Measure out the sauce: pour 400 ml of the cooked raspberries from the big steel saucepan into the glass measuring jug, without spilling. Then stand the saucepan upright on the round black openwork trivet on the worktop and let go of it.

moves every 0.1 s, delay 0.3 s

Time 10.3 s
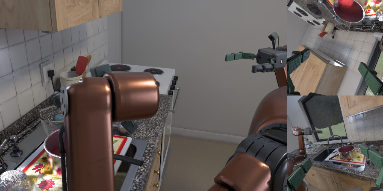C523 R589566480406507466466501594138e682643501 L467561400456529585414516451138e494623311

hold
R501497500e507494501 L501497500
R501490499e518483502 L501490499e502489497
R501480499e527469502 L501480499e502479494
R501472499e529459503 L501471499e502470493
R501467499e527455503 L501467499e501465494
R500470500e523458501 L500469500e501467495
R500472501e521461499 L500472501e502470495
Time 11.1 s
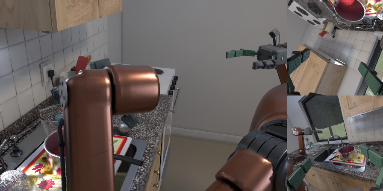C523 R589560480406507466466501594138e689634502 L467556400456529585414516451138e494616310

R500478501e520467496 L500478501e504476496
R500485501e520474495 L500485501e505484497
Re515485496 L500494500e504494498
hold
hold
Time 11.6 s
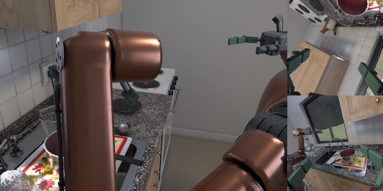C523 R589549480406507466466501594138e699617501 L467544400456529585414516451138e495604308

R500499500
hold
hold
R499501499 L500501500500500501500
R498503498502500501500 L500503501499501502500
